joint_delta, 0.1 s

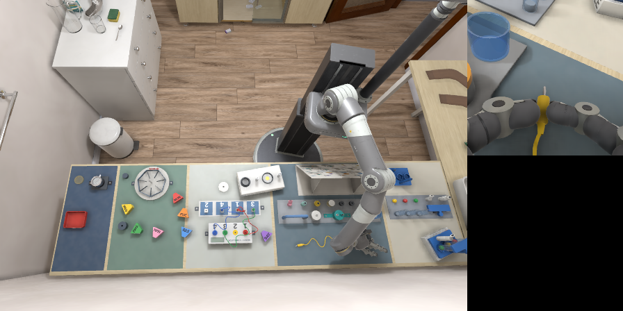R joints -30 87 -26 64 59 99 -102, 571 376 826, -35 76 -54, 84 51 18, 5, tips 0 -17 158, 30 106 171, 0 11 161, -30 106 170. Torso joints 899. Base. Camera 765 -396 2279, -33 -3 -94, -18 98 3

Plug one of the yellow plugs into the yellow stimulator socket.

R501501500497498502500495t500508495i500500499m500485491r500492504 B500500500
